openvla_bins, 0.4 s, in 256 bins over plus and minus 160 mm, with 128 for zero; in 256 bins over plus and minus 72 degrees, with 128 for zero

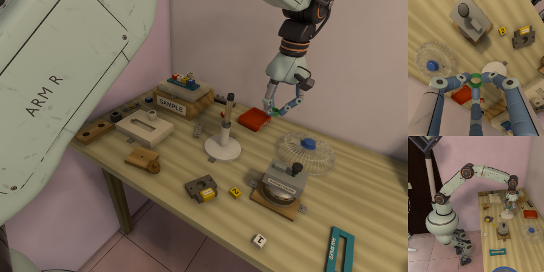R 191 -74 595, -6 77 63, -94 -26 23, 23, tips 0 -19 146, 16 9 147, -17 10 146. Camera 529, 7 -77 -63

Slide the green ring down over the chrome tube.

76 81 141 128 128 128 14 128 128 128 129 127 128 128 129 128
